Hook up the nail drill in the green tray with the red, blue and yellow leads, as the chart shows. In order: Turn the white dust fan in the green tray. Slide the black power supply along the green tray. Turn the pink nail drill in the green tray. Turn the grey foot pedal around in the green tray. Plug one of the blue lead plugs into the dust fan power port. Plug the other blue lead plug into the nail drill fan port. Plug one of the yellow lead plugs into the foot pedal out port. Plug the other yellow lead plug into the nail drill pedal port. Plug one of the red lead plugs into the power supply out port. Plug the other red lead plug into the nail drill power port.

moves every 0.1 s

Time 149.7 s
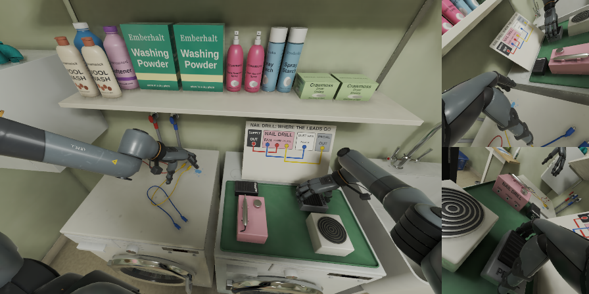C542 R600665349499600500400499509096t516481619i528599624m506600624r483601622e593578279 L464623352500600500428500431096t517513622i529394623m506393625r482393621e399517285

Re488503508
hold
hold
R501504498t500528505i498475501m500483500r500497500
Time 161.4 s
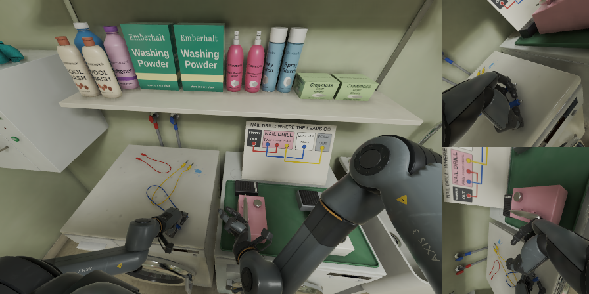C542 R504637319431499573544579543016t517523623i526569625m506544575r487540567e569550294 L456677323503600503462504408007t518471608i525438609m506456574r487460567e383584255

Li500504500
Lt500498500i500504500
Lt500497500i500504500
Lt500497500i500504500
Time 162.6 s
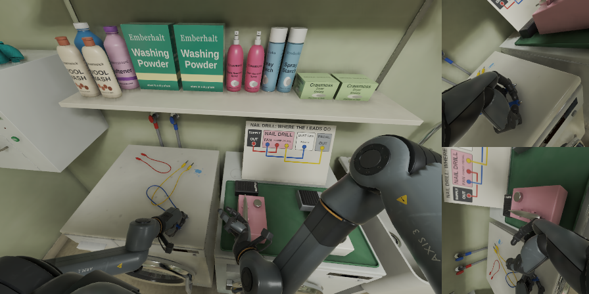C542 R504637319431499573544579543016t517523623i526569625m506544575r487540567e569550294 L456677323503600503462504408000t517467607i525445609m506456570r487459562e383584255

Lt501493498i499506497m500500497r500500497
R496500504e501502500 L500495500m500500497r500500497
R488500512e505508499 L500484500
R483499518e504510499 L501478501495498496500m500500497r500499497
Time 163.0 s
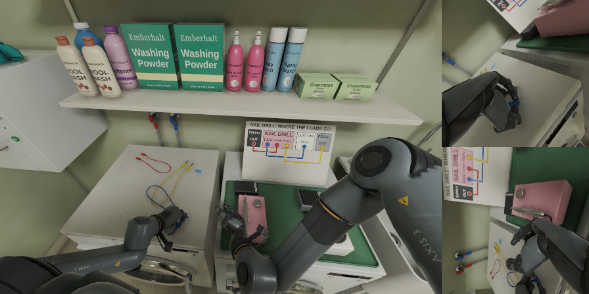C542 R501637323431499573544578543016t517523623i526569625m506544575r487540567e570552294 L457673323504600503462504407000t516466607i525445609m506456567r487459559e382582255

R483499519 L503478503488494490500
R487500515 L505481505483491485500e494467524
R494500507 L505482505481489482500t502494497i499507496m500499498r500499499e497466526
L505482505480489482500e499465525
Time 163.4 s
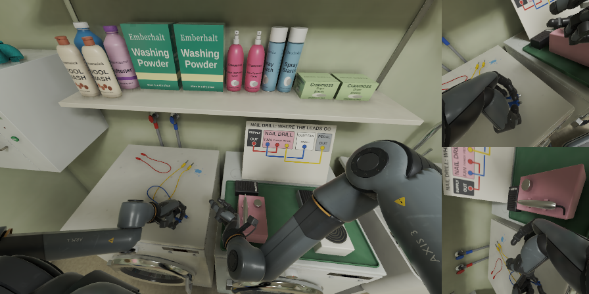C542 R496637327431499573544579543016t517523623i526569625m506544575r487540567e569553293 L459664324528594480475487404000t516466607i525445609m506456564r487458557e380568264

L506481504480489483500
L507481504481490484500
L507482503482491486500
L506483504484492487500
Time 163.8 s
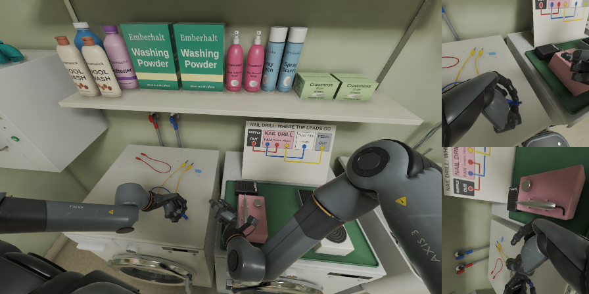C542 R496637327431499573544578543016t517523623i526569625m506544575r487540567e569553294 L463655326552577463483467407000t516466607i525445609m506455563r486458557e381555275

L504485504486493489500
R500500500 L504486503488493491500
L505487501489494492500
L505488500490495493500
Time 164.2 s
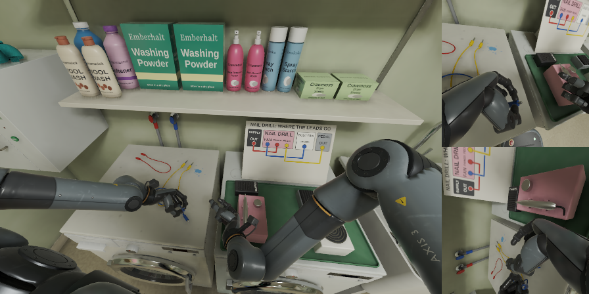C542 R496637327431499573544579543016t517523623i526569625m506544575r487540567e569553294 L466649327565562457486454412000t516466607i525445609m506455563r486458557e384547280

L506486501487494491500
L508482502483492488500
L511478503480491486500
L512477503479490485500
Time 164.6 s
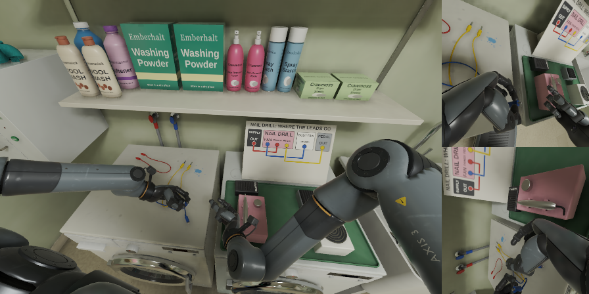C542 R496637327431499573544579543016t517523623i526569625m506544575r487540567e569553294 L470641328580538454486436424000t516466607i525445609m506455563r486458557e384546281

L511478503478489484500t503494498r500499500
L509481502477489484500
L508483501477490485500e496517494
L508485501477490485500e494523491
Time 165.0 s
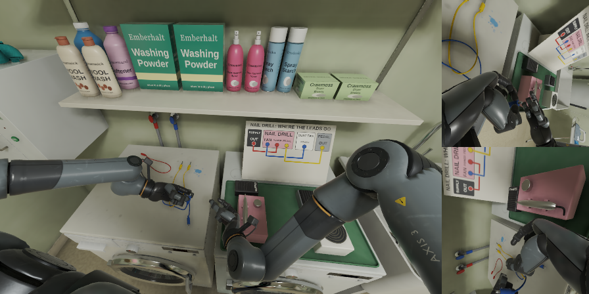C542 R496637327431499573544579543016t517523623i526569625m506544575r487540567e569553294 L474632329592504461480419446000t517467607i525445609m506455563r486457557e383551280

L507487501479490486500e494523488
L506488501483492489500e496519489
L505491500488494492500e497513491
L503496499494497496500
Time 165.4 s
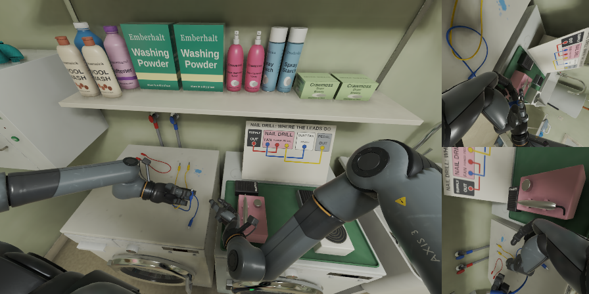C542 R496637327431499573544578543016t517523623i526569625m506544575r487540567e569553294 L476626330595482473472412462000t517467607i525445609m506455563r486457557e382559276

L501499500498499499500
L500500500
L500500500
hold
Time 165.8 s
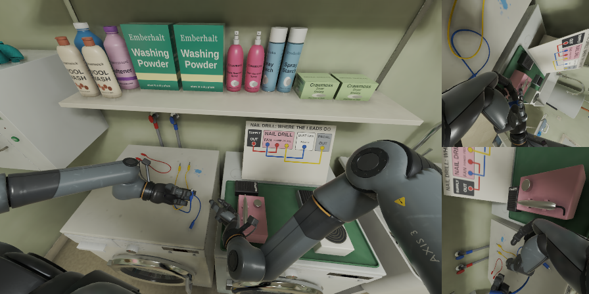C542 R496637327431499573544579543016t517523623i526569625m506544575r487540567e569553294 L476627330595482473472412462000t517467607i525445609m506455563r486457557e382559275

hold
hold
R492494498500499499500
R483488496500498498500e500500500
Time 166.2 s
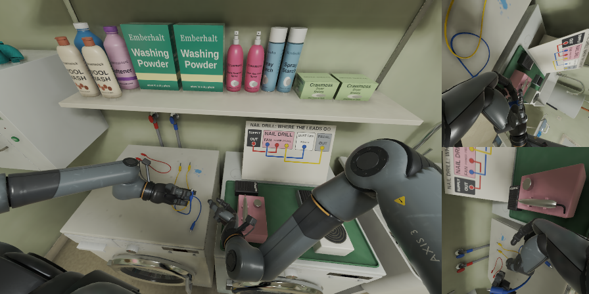C542 R494636327430499572545578544016t517523623i526569625m506544575r487540567e568553294 L476627330595482473472412462000t517467607i525445609m506455563r486457557e381559275

R477483494500497498500e500501500
R475481493499497498500e496496501
R475483494499497498500e491495502
R476487496499497498500e494500501
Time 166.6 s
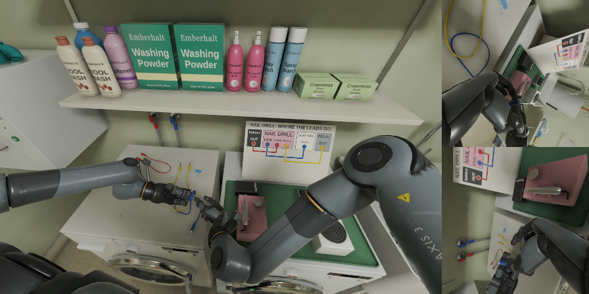C542 R483628324427503569545577545016t517523623i526569625m506544575r487540567e567551294 L476626330595482473472412462000t517467607i525445609m506455563r486457557e382559275

R481495500e497509500
R486501503e498511500
R493502502e497509500
hold
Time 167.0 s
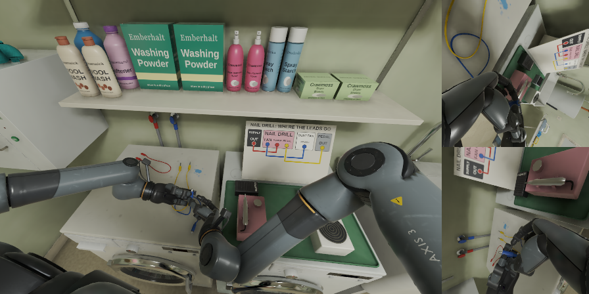C542 R478628325427503568545577545016t517523623i526569625m506544575r487540567e566555294 L476626330595482473472412462000t517467607i525445609m506455563r486457557e382559275

hold
hold
hold
hold
